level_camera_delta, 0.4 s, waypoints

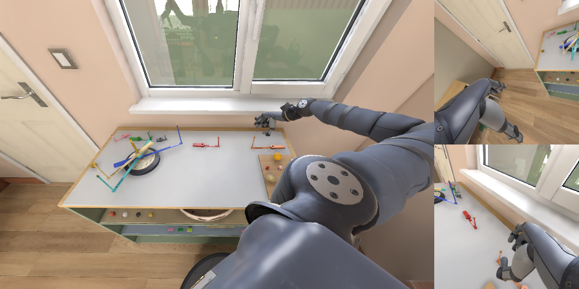R 208 465 540, -39 90 -17, -45 -3 89, 22, tips 17 21 107, 17 72 107, 6 43 74, -10 40 66, -22 38 59. L -541 232 -106, 0 100 0, 71 0 -71, 96, tips 15 12 123, 21 -106 124, 4 -106 125, -13 -107 122, -28 -104 102. Base. Head -45 46. Camera 604, 0 72 70, 100 0 0

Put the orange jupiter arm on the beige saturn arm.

R595598509499503501501t499500500i500500500m500500500r500500500l501500500 L500500500
